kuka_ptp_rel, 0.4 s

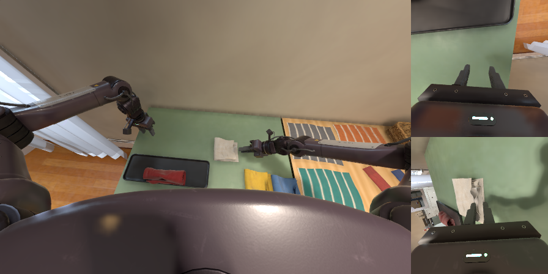R joints 67 62 -122 92 -5 21 -51, 432 -202 817, 21 70 -69, -7 -69 -72, 16. L joints 77 52 -97 85 -72 -7 107, 500 302 894, 0 0 -100, 27 96 0, 44. Torso joints 815. Base. Head 0 60. Camera 122 0 1509, 49 0 -87, 0 -100 0

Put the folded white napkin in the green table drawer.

R: PTP_REL {A1 6.63, A2 7.30, A3 -0.34, A4 6.92, A5 -10.33, A6 -4.55, A7 1.98}
R: GRIP(24.7)
